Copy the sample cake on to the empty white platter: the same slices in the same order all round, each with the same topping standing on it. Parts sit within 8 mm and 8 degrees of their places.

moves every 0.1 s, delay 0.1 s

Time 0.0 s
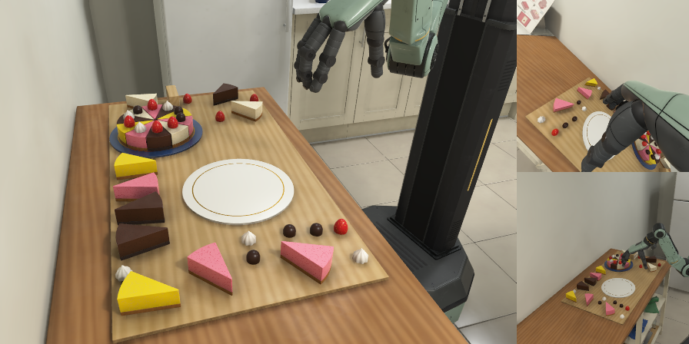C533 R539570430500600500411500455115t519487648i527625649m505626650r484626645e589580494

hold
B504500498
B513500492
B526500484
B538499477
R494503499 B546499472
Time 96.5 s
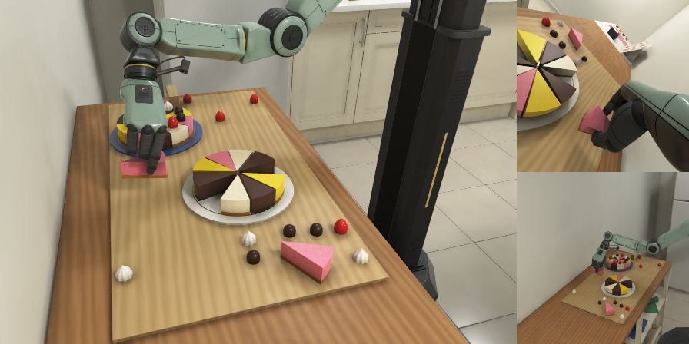C533 R447620444482598495529500404019t520529649i520582650m508553581r487550572e519579515

R538487506
R544491507
R549495508
R555498509500501499500
R559500509
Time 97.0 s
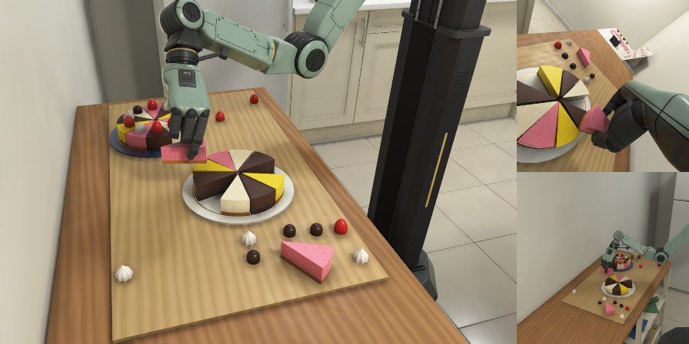C533 R471615448482598494528500404019t520529649i520581650m508553581r487550572e536594521

R561502510501501499500
R561504510
R559507509
R556511509
R547518508500501499500t501505499m500500499
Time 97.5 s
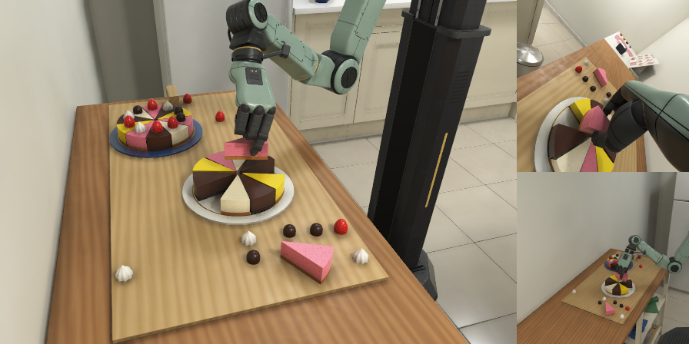C533 R503617453482598495526500404018t520529649i520581650m508553581r487550572e560607530

R536526506
R522530503
R510529501
R503523501
R501516501500500499500
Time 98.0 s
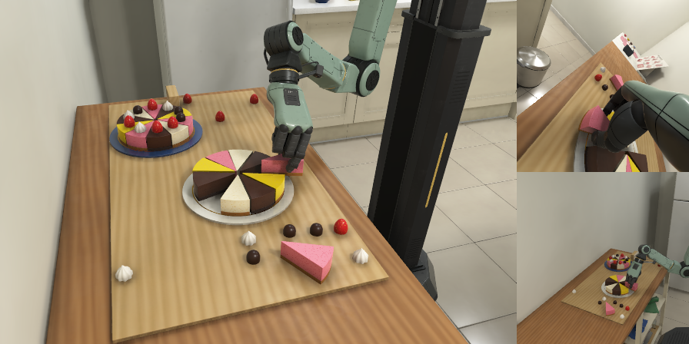C533 R517631455483598495526500403018t520530649i520581650m508553580r487550572e572610539

R500509500
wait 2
R500501500t500503500i501497500
Rt500501500i500499500
R500501500t500499500i500501500
hold
R500499500t500499500i500501500
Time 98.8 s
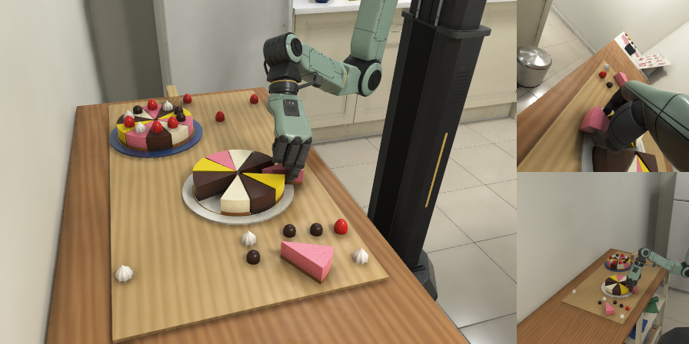C533 R517635455483598495526500403020t520529649i520583650m508553580r487550572e573611540

R500496500t501499500i500501500
R500486500t501496500i500504500
R500478501t500491500i499508500m500500504r500499503
R503480504t499490500i499509500m500500507r500498505
R507486509t499493500i500507500m499500507r500499506
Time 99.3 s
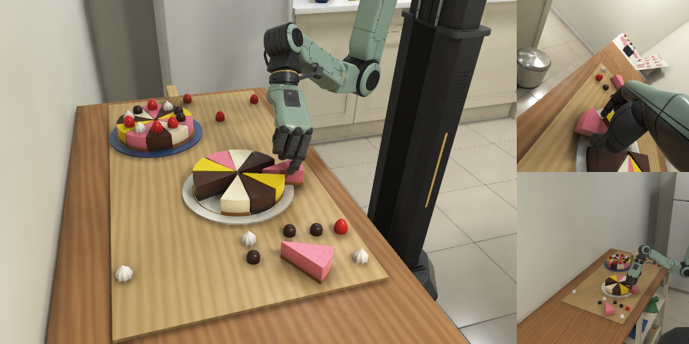C533 R518627456483598495526500403031t520521649i519590650m508552583r487549574e571610538

R515492517500499500500m499500505r500499505
R522498525m500500503
R522507525m500500502
R517515519r500500501
R510521511m500500501
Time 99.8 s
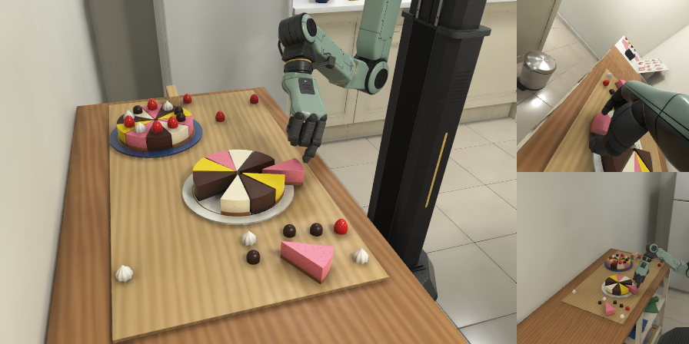C533 R528628467483598495526499404036t520518649i520594650m508552589r487548579e582612548

R502522504t500501500
R492514499501499500500
R484504496
R480500495
R481500495
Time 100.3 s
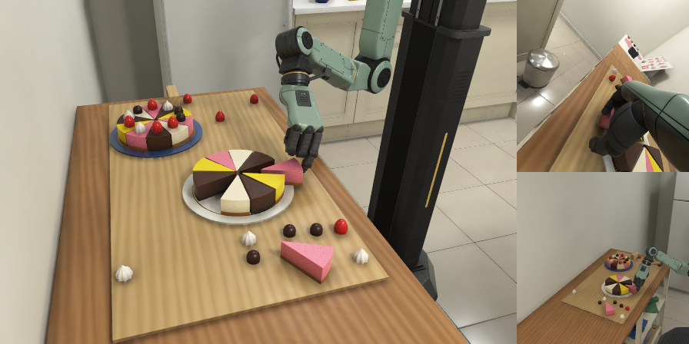C533 R523635467483598495527500404035t520519649i520594650m508552590r487548580e580612547

R483500496
R485499496
R487499497
R489499497
R494500499
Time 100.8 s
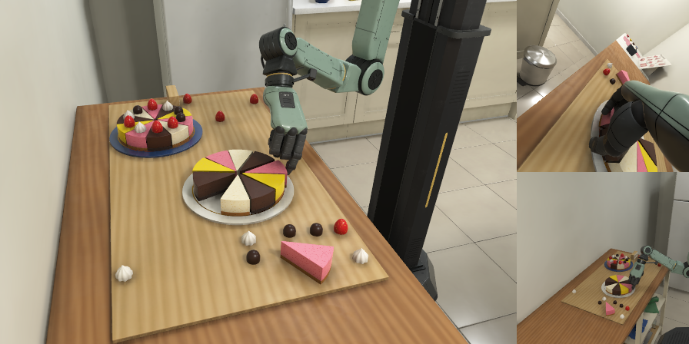C533 R515634465483598495527500404035t520519649i520594650m508552590r487548580e574611543

hold
R500500500
hold
R501500500
R503498501
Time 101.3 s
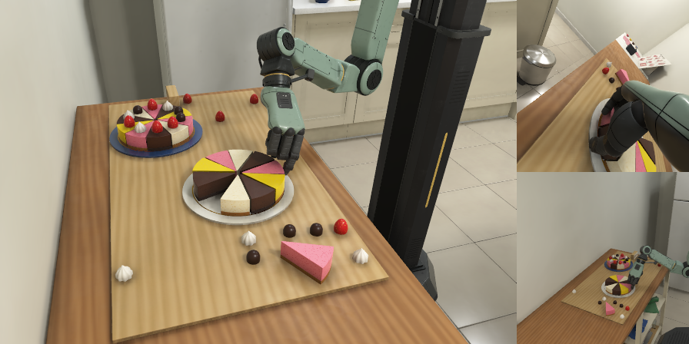C533 R514635465483598495527500404035t520519649i520594650m508552590r487548580e574611543

R506494502
R505486501
R502478498500501499500
R501476487500504499500
R502479473501507498500
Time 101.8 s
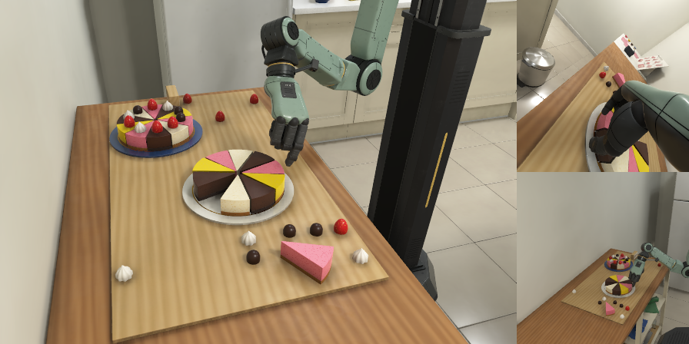C533 R516626463483598495524500403035t520519649i520594650m508552590r487548580e572611540

R504485457501511497500
R505489445500515496500
R506492440500516496500
R506495439499516497500
R506498439499517497500
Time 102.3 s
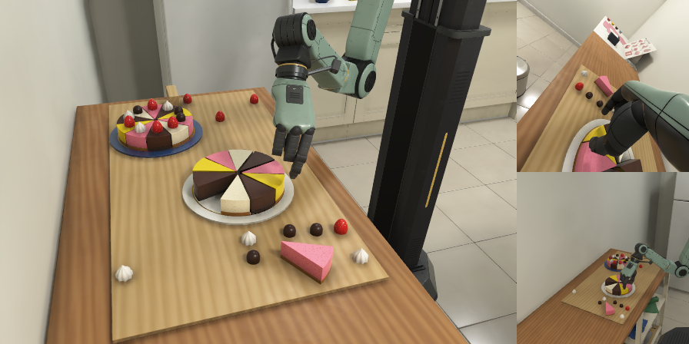C533 R519620434490599501498501400035t520519649i520594650m508552590r487548580e565606523

R506500440498517496500
R505502440498517497500
R505504440498517497500
R505507441497516497500
R505511446497515498500
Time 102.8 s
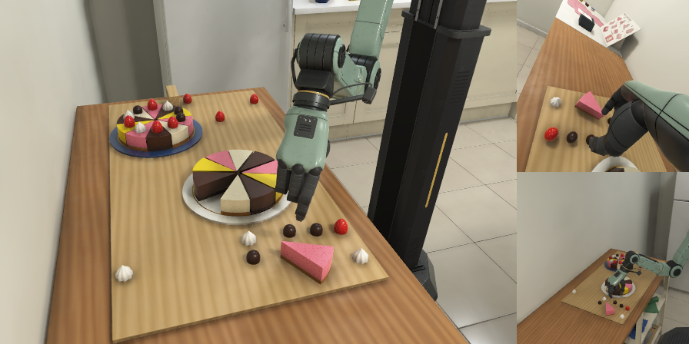C533 R523622401498600502466502406035t520519649i520594650m508552590r487548580e563597502

R504513459497511499500
R503513474498507499500
R501509488
hold
hold
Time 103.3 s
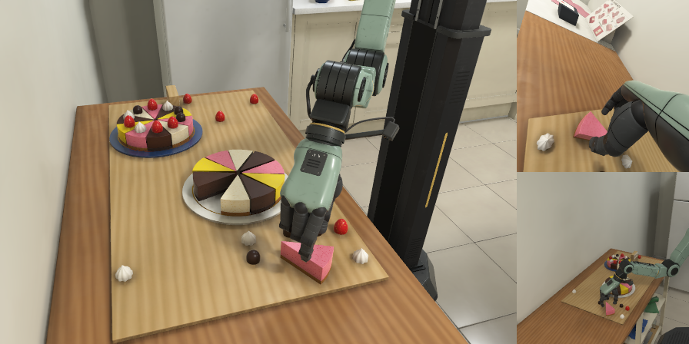C533 R524627388500600501455501411035t520519649i520594650m508552590r487548580e563592494

hold
hold
hold
R500510500499501500500t500503500i500497500
R500520501t500505500i500495500
R500521501
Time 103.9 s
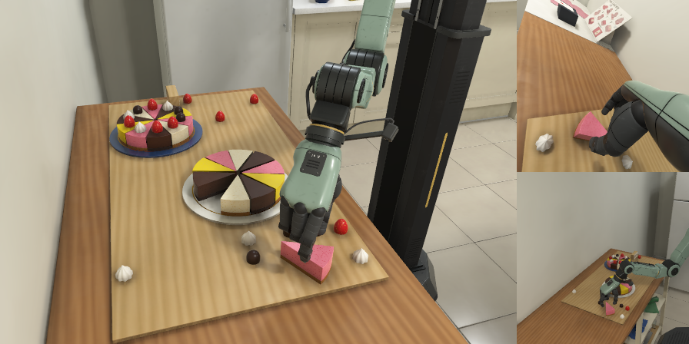C533 R524630388500600500455500411033t520520649i520593650m508552590r487548580e564593496

R499515500t500504500i500495500
R500510500t500504500i500495500
R500505500i500495500
R500502500t500504500i500495500
Rt500504500i500495500
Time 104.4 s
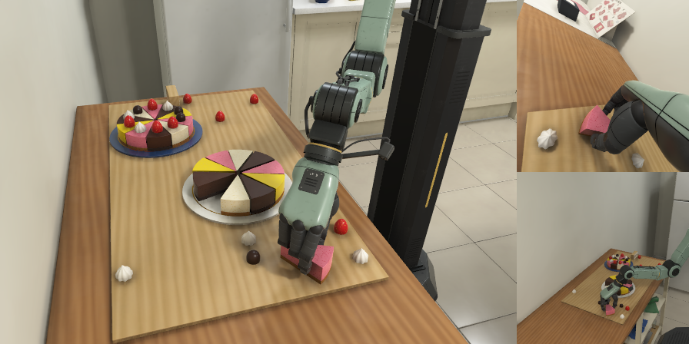C533 R524636388500600500455500411024t520526649i520585650m508552589r487548580e564594496

Rt500499500i500498500
Rt500503499i500496499m500500499r500500499
Rt500504499i500496499m500500496r500500497
Rt500506499i500495499r500500496
Rm500500496
Rm500500496r500500497
Rm500500496r500500497
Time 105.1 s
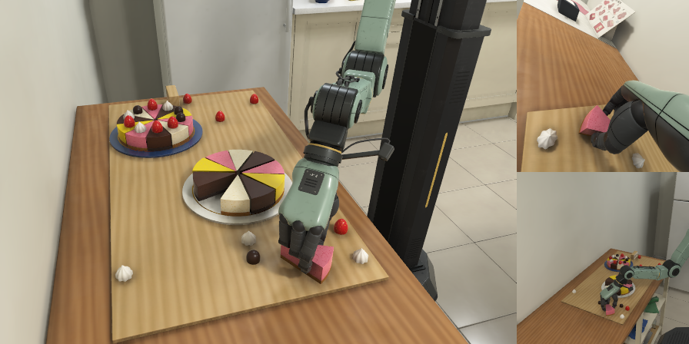C533 R524637388500600500455500411021t520527649i520583650m508552584r487549575e564594496

R500499500t500505499m500500497r500501497
R500496500m500500498
R500492500i500495499r500501498
R500487500
R500483500
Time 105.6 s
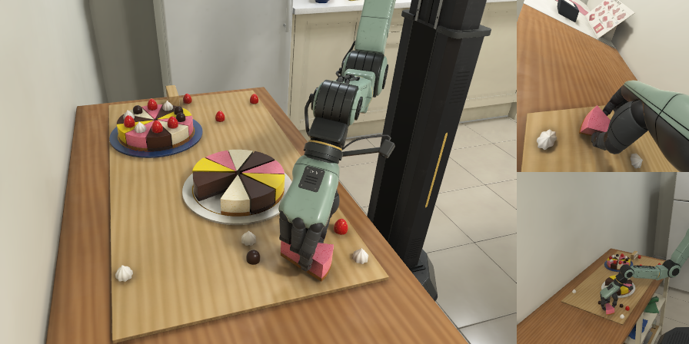C533 R524634388500600500455500411020t520528648i520582650m508552581r487550572e564593496

R500482500
R500484501
R500490501
R500497500
hold
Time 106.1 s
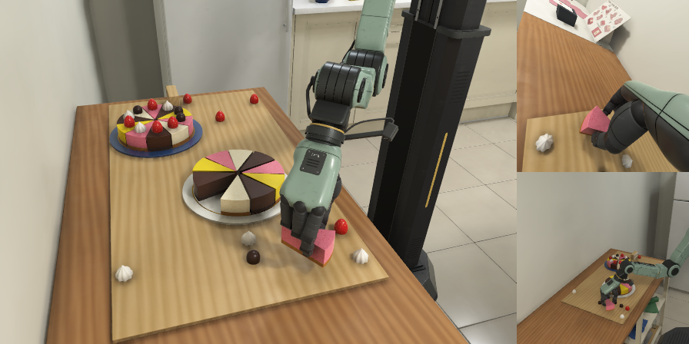C533 R524627388500600499455500411020t519528648i520582650m508552581r487550571e564592495

hold
R493491506500507500500
R485483512500515500500
R477482518500523500500
R471484522501529500500
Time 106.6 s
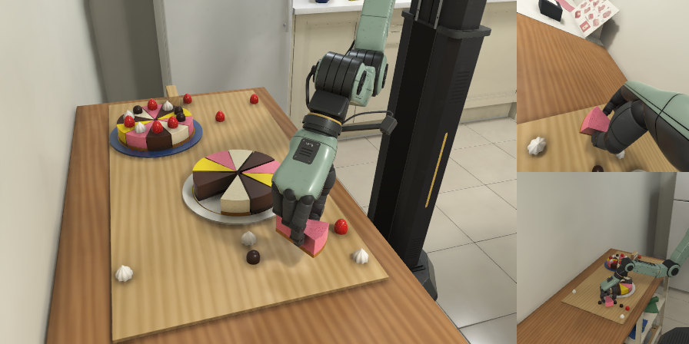C533 R518622393500600499437499422020t519528648i520582650m508552581r487550571e563593495

R467486524501532500500
R466488525501534500500
R466490526501534500500
R466492525501533501500
R466495526501533501500
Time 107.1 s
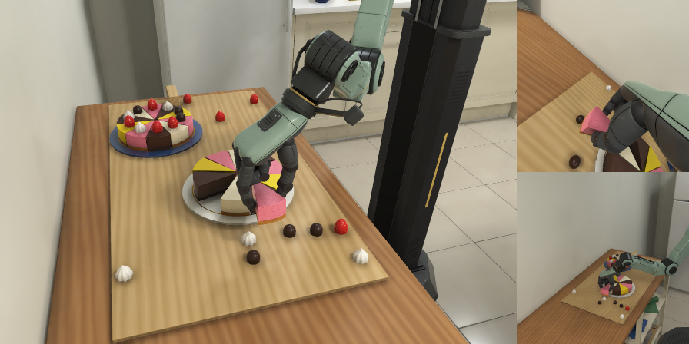C533 R500616406501600499403500474019t519528648i520582650m508552581r487550571e560590492

R466498525501534500500
R466501525501534500500
R466503525501534501500
R468505525501532501500
R470508523501530500500
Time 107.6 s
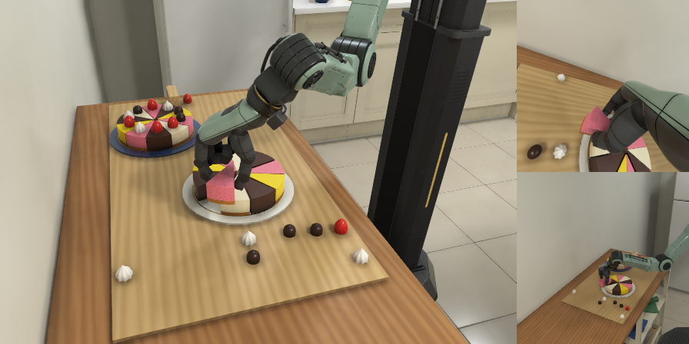C533 R481617420500600499407500536019t519528648i520582650m508552581r487550571e551581487

R476516519501524500500
R483523513501517500500
R490529508501511500500
R495530504500506501500
R498524503
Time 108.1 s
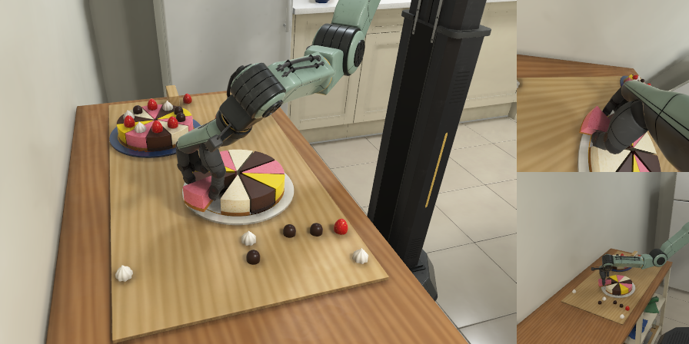C533 R473631426500600500422500562019t519529648i520582650m508552581r487550571e544575484

R499515502
R500507500500500500500
hold
hold
hold
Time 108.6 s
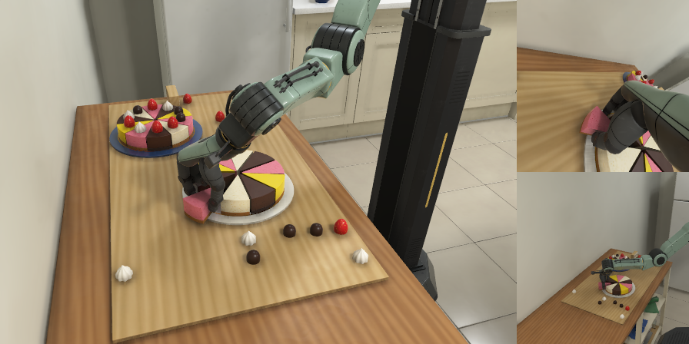C533 R473635426500600500422500563019t519529648i520581650m508552581r487550571e544575484

R500501501t500502500i500498500
Rt500499500i500499500
Ri500501500
Rt500499500i500501500
R500499500t500499500i500502500
R500495500t500499500
R500486500t500495500i499505500
R500478499t500491500i499509500m500500503r500499504
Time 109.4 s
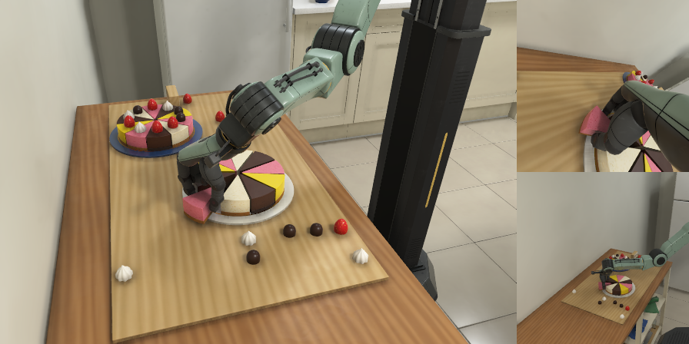C533 R473634427500600500422500563023t519526648i520584650m508552581r487550571e544575484

R500479495499500501500m500500506r500499506
R499485490497500502500t500496500i500506500m500500507r500499506
R499492479495500504500m500500505r500500504
R499499469493499506500m500500503r500500503
R500507469493499505500
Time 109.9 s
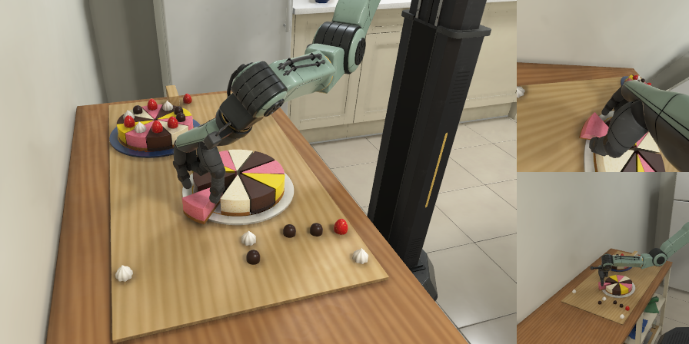C533 R472625419495600494422500563035t519518648i519593650m508552588r487549578e545571480

R499515476494500504500
R499520485496500503500
R501521494497500502500
R505513504
R510504513
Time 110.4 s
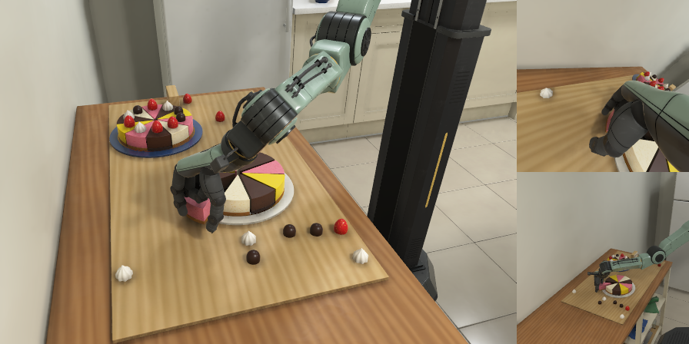C533 R472634410489599487422500562035t519518648i519593650m508552589r487549580e546569478

R513500516
R512500516
R511501514
R510501512
R508501511
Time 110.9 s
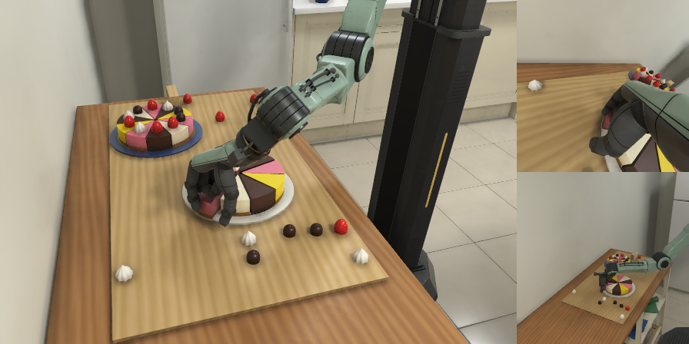C533 R478634418489598486422500562035t519518648i519594650m508552589r487549580e552582487

R507500509
R504500505
hold
hold
R498498497t500502500i500498500
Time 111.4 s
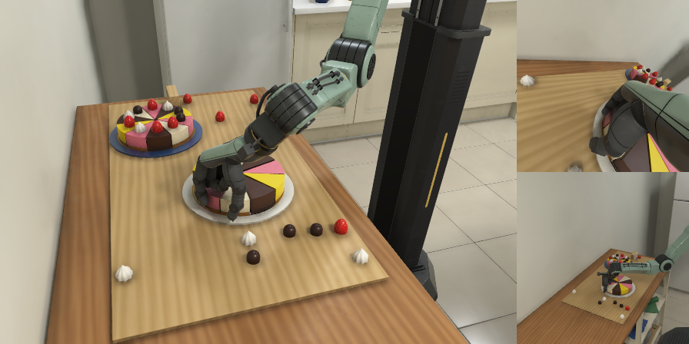C533 R481635421489598486422500562035t519518648i519593650m508552589r487549580e553585489

R496494495t500505500i500495500
R497485498i500495500
R498477504500500501500t500504500i500495500
R496475517501502502500t500504500
R493478532501505502500t500499500i500499500
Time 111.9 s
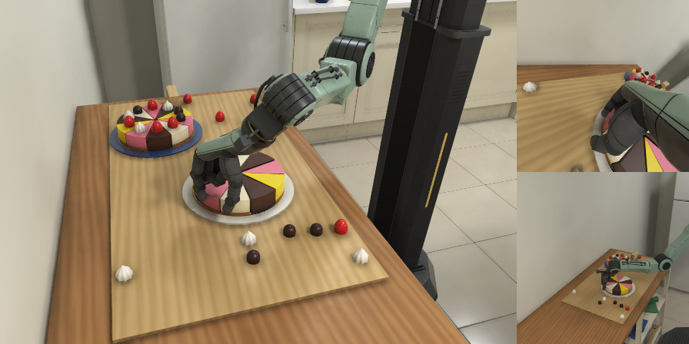C533 R479627421488598486422499563028t519523648i520588650m508552589r487549580e552584489

R489483547501507501500t501504499i501495499m500500498r500500498
R487487557501508501500t500500501i500499500m500500501r499500500
R486489561502508502500t500500501i500499500
R485490562502508502500t500503500i500496500m500500499r500500499
R485491562502509502500t500502500i500499500m499500500r500500501
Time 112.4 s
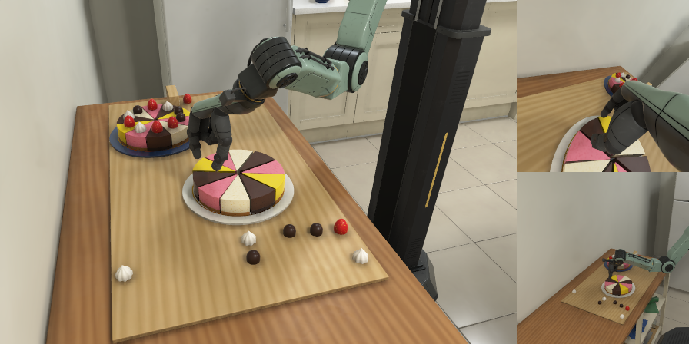C533 R472618450483598490431496572025t519524649i520586650m508552589r486549579e552594504

R485492562502509501500t500501500i500501500
R484493562501509501500r500500501
R484494563501509501500
R485494563501509501500
R486494563501509501500
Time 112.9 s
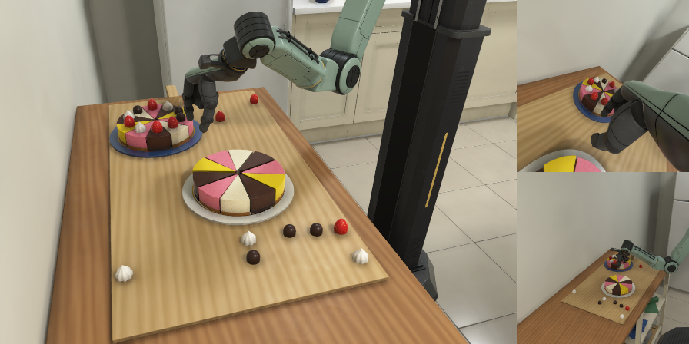C533 R464614484480598493444494583024t519526649i520586650m507552589r486549580e551601519

R486496562501509500500
R486498562501509499500
R487503560501508498500
R488509558501508498500
R488513559501508497500
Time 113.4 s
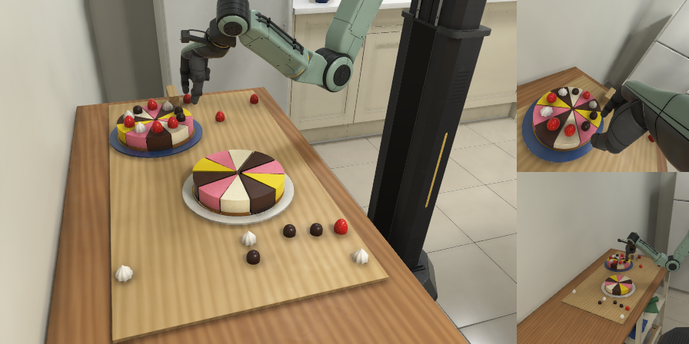C533 R456613518481598496457495590024t519526649i520586650m507552589r486549580e549603531

R488515560501508496500
R488517561501509495500
R487518561501509495500
R487519559501508494500
R488520555501507494500
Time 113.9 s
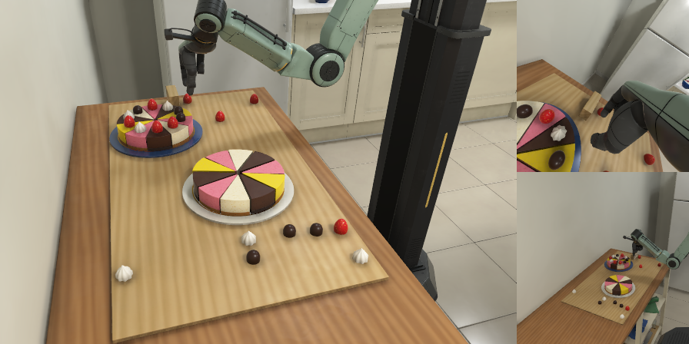C533 R450622551490600499472498596024t519526649i520586650m507552589r486549580e543603542

R490519542501506494500
R493517529501504494500
R496509514501502496500
R499503504
hold
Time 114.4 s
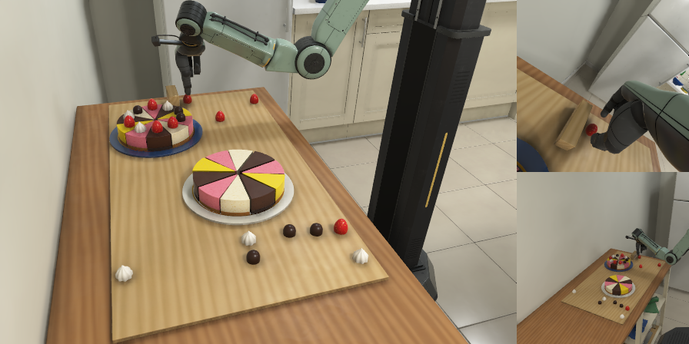C533 R446630568501600500479500598024t519526649i520586650m507552589r486549580e538600547

hold
R500509500t500505500i500497500
R499519500t500506500i500496500
R500519500t500506500i500496500
R500514500t500505500i500495500
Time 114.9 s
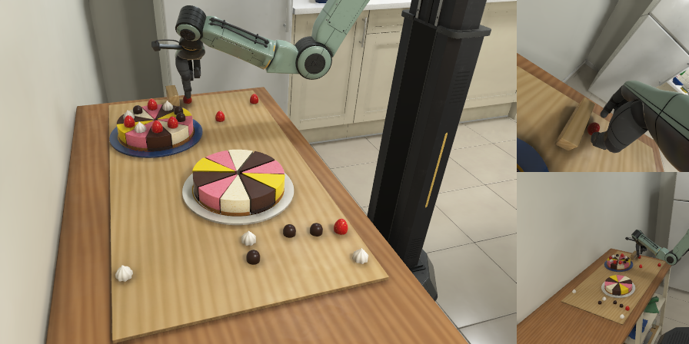C533 R446636568501600500479500598018t520530649i520584650m507552589r486549580e539601547

R500510500t500505500i500495500
R500506500t500505500i500495500
Rt500505500i500495500
Rt500501500i500499500
Rt500504499i500496499m500501499r500500499
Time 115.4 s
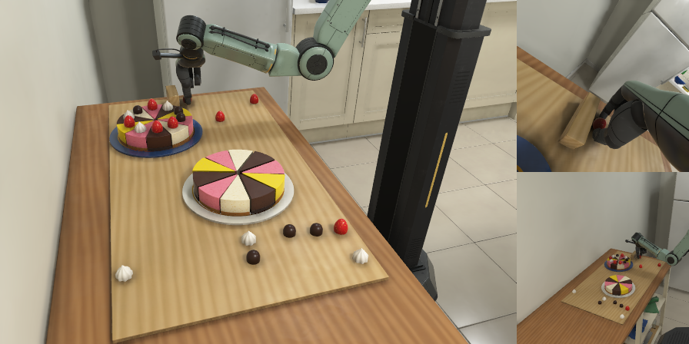C533 R446639568500600500479500598010t520536649i521579650m507552589r486549579e540601547

R500501500m501500497r500500497
Rt500505499i500495499m501500496r500500496
Ri501495499m500500496
Rt500505499m500500497r500501497
Rm500500497
hold
R500500500
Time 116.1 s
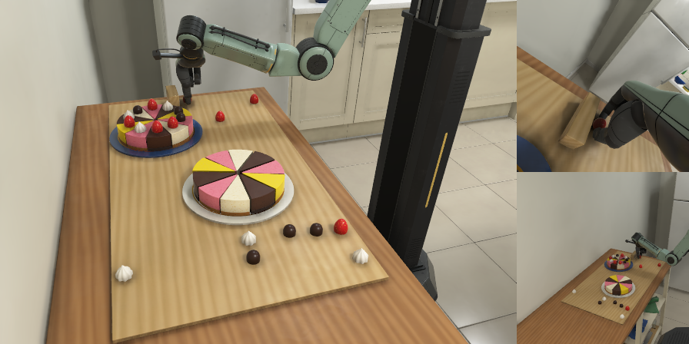C533 R446639568500600500479500598009t520537649i521578650m508552583r486550574e540601547

R500497500
R500493500
R500487500
R500484500
R500483500
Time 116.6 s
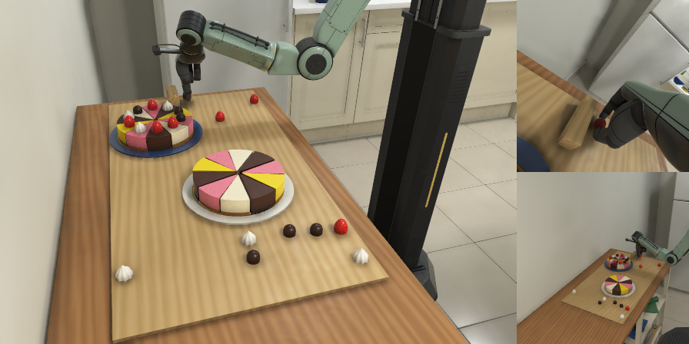C533 R446634568500600500479500598009t519537649i521578650m508552582r486550574e539601547

R500486500
R500492500
hold
hold
R503491489500495500500
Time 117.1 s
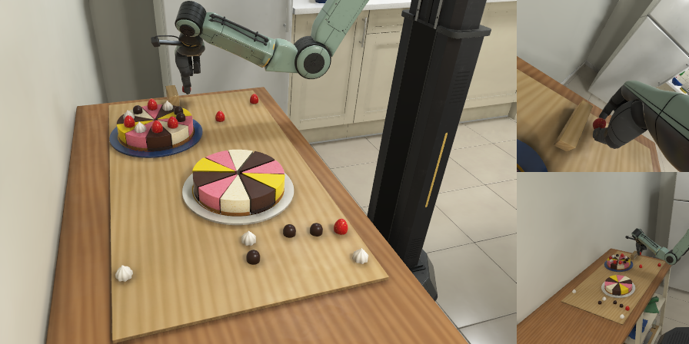C533 R446631568500600500479500598009t519537649i521578650m508552582r486550574e538600547

R506482475500489500500
R510479459500482500500
R513479447500476500500
R514479442500474500500
R515480440499473500500
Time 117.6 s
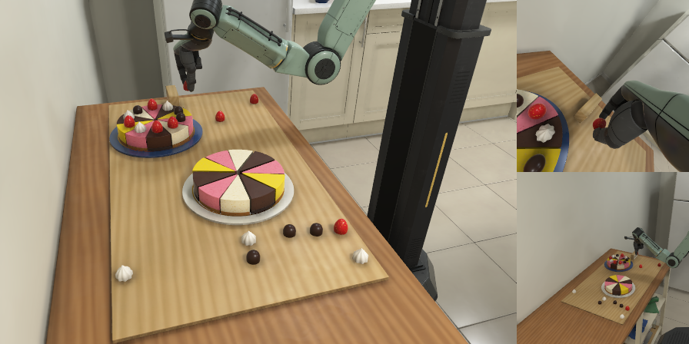C533 R452619545500600501446499584009t519537649i521578650m508552582r486550574e545603540

R514482440499473500500
R514484441499473499500
R514489442499474499500
R514494443499474500500t501505499r500500499
R514499441499473500500
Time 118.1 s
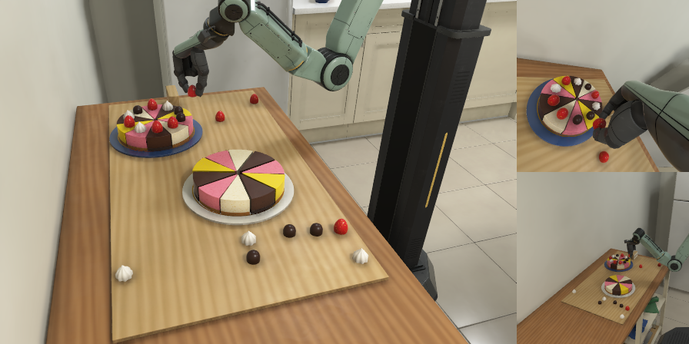C533 R460612513499600501412499547009t519537649i521578650m508552582r486550574e552605534

R514503438499472499500
R515506437499471499500
R515507437499471500500
R515507436499472500500
R515508436499472499500
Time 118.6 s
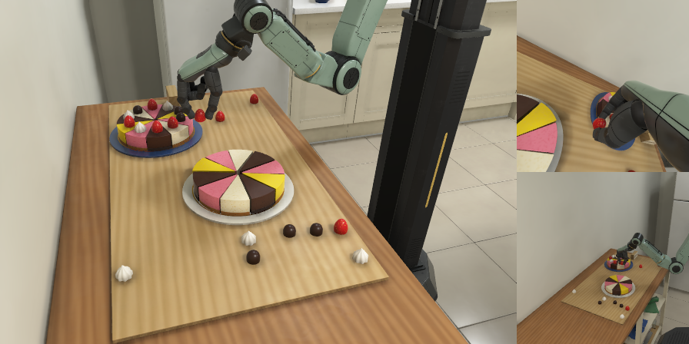C533 R468615478499600501400499495009t520537649i521578650m508552582r486550573e555605527

R515509436498471499500
R515510437498471500500
R515511438498472500500
R514513442498474500500
R511514453499478500500
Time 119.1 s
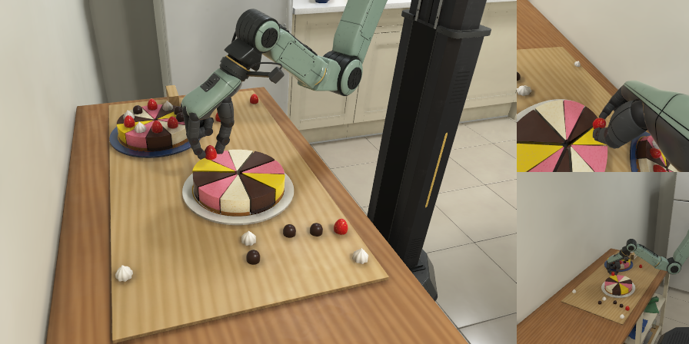C533 R477621444500600501417500445009t520537649i521578650m508552582r486550573e554601519

R507515467499485500500
R504515483498492500500
R501513495
R500508500
hold
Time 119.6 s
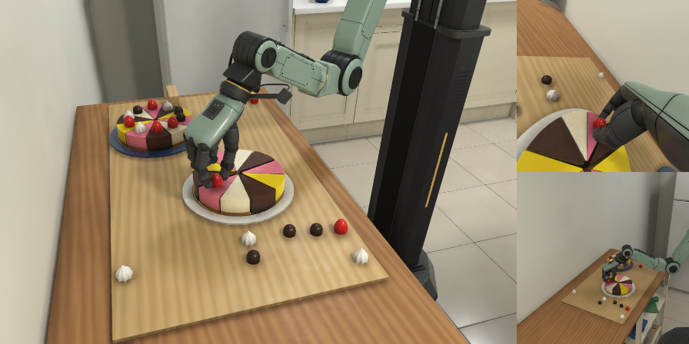C533 R479627435499600500426500433009t520537649i521578650m508552582r486550573e553601517

hold
hold
R500501500t501502500i500498500
Rt500499500i500499500
R500501500i500501500
Rt500499500
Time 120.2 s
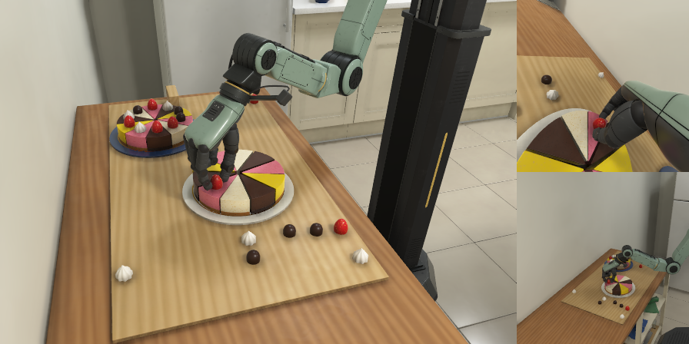C533 R479628435499600500426499433010t520536649i521578650m508552582r486550573e554601517

R500499500t500499500i500501500
R500496500t500499500i500502500
R500487500t500495500i499505500
R500479499t500491500i499508500m500500503r500499503
R504480491500497500500i499506500m500499504r500499505
